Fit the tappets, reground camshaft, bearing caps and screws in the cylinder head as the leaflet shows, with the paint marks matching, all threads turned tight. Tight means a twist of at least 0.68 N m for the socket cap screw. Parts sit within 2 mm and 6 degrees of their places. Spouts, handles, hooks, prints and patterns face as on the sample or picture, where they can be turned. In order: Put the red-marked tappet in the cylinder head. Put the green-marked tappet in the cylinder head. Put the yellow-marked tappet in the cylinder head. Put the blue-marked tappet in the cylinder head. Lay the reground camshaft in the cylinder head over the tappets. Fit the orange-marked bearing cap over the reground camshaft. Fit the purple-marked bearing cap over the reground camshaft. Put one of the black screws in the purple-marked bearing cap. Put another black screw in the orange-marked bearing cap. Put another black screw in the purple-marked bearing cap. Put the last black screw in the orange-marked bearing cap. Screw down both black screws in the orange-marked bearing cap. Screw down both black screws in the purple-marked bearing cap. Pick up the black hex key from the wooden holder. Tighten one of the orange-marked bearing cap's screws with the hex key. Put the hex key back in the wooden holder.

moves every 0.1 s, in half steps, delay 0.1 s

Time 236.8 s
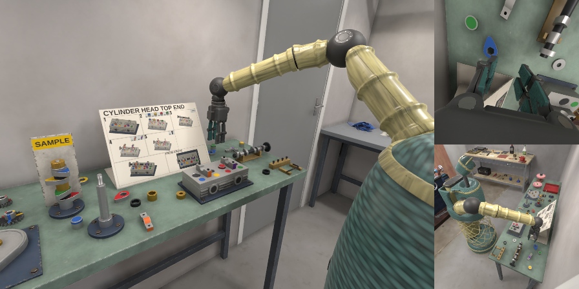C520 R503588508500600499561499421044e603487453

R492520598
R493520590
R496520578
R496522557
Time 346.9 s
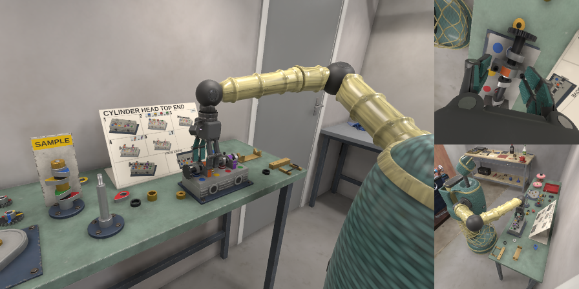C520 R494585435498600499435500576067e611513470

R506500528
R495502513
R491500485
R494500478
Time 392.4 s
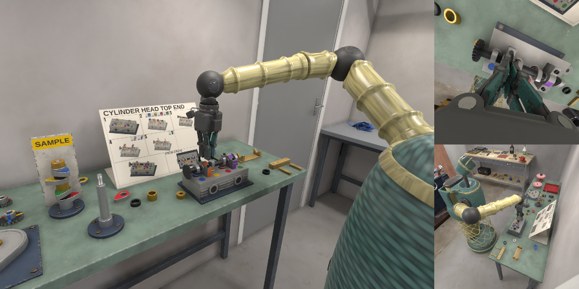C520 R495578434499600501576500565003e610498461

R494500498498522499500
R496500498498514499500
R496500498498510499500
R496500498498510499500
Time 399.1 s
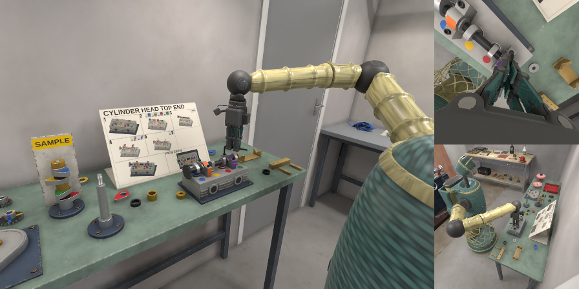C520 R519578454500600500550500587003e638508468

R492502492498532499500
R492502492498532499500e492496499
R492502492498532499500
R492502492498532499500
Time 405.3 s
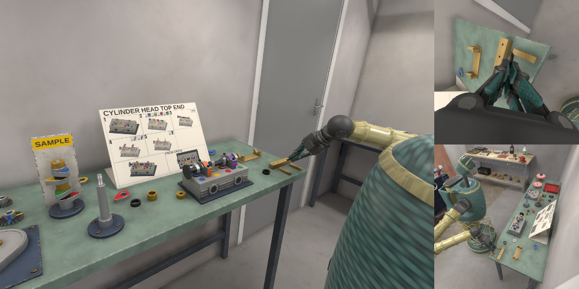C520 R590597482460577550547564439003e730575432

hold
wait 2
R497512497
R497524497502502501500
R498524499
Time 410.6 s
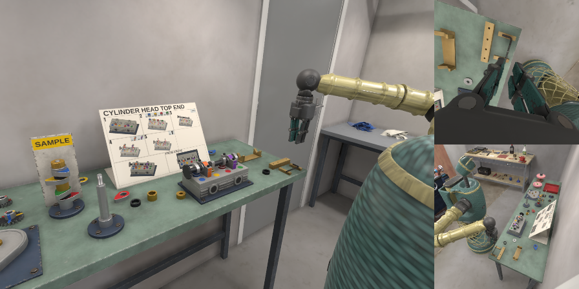C520 R586572476500600500560500420019e703532453

R495486496
hold
hold
hold
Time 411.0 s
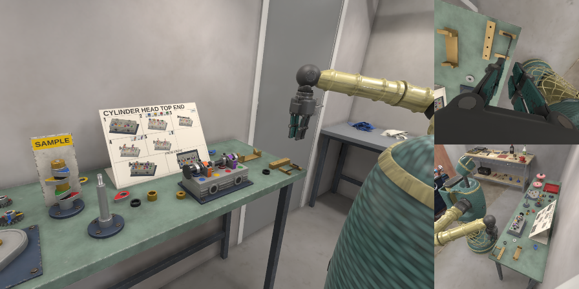C520 R585569476500600500560500420019e702529453

hold
hold
hold
hold
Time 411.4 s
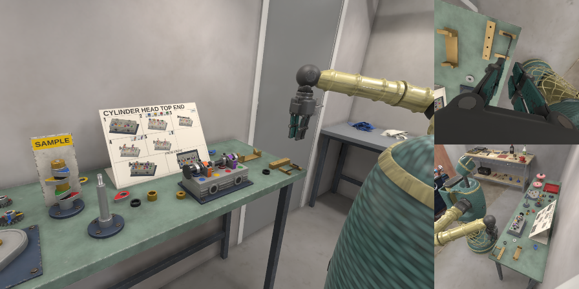C520 R585569476500600500560500420019e702530453

hold
hold
hold
hold
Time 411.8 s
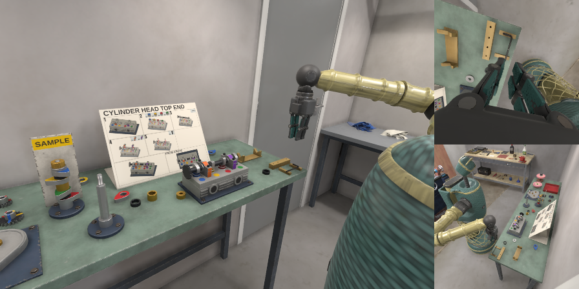C520 R585569476500600500560500420019e702530453

done
